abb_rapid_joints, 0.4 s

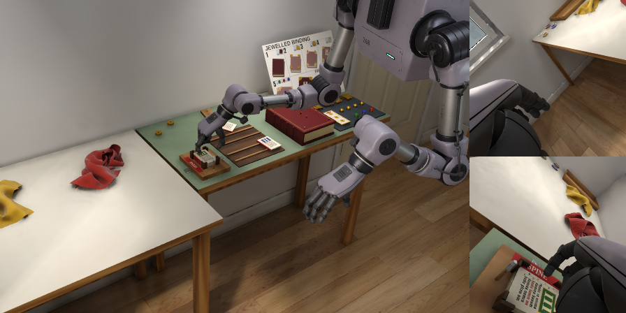R joints 1 6 92 5 -55 -8, 492 -318 69, 2 -10 -100, 99 11 1, 42, tips 15 7 120, 24 85 121, 5 43 73, -11 40 65, -27 37 59. L joints -14 9 138 6 -87 6, 370 290 237, 0 0 -100, -100 0 0, 96, tips 15 12 123, 26 -105 124, 5 -106 125, -16 -106 122, -40 -102 103. Torso joints 677. Base. Camera 972 1117 1039, -31 -77 -55, -94 35 4
T_ROB_R: MoveAbsJ [0.8,6.3,91.9,5.4,-54.8,-7.7], vmax, fine, tool0;
T_ROB_R: g_MoveTo 42.1;
T_ROB_R: Set_thumb [15.2,7.3,119.6];
T_ROB_R: Set_index [24.1,85.4,121.1];
T_ROB_R: Set_middle [5.0,43.4,73.0];
T_ROB_R: Set_ring [-11.4,40.3,64.8];
T_ROB_R: Set_little [-27.0,37.3,58.8];
T_ROB_L: MoveAbsJ [-13.9,8.7,138.0,5.5,-86.8,6.5], vmax, fine, tool0;
T_ROB_L: g_MoveTo 96.0;
T_ROB_L: Set_thumb [15.0,12.0,123.1];
T_ROB_L: Set_index [25.9,-105.4,124.4];
T_ROB_L: Set_middle [5.0,-106.2,125.3];
T_ROB_L: Set_ring [-16.1,-106.3,121.7];
T_ROB_L: Set_little [-39.7,-102.0,103.2];
Set_torso [677.2];
Set_base [0.0,0.0,0.0];

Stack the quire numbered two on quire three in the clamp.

T_ROB_R: MoveAbsJ [-15.4,7.5,111.2,3.5,-58.2,2.3], vmax, fine, tool0;
T_ROB_R: g_MoveTo 42.5;
T_ROB_R: Set_thumb [15.0,8.0,120.4];
T_ROB_R: Set_index [24.0,85.6,121.1];
T_ROB_R: Set_middle [5.0,43.4,73.4];
T_ROB_R: Set_ring [-11.4,40.3,65.4];
T_ROB_R: Set_little [-27.1,37.4,59.3];
T_ROB_L: MoveAbsJ [-13.9,8.7,137.9,5.5,-86.8,6.4], vmax, fine, tool0;
T_ROB_L: Set_thumb [15.0,11.9,123.1];
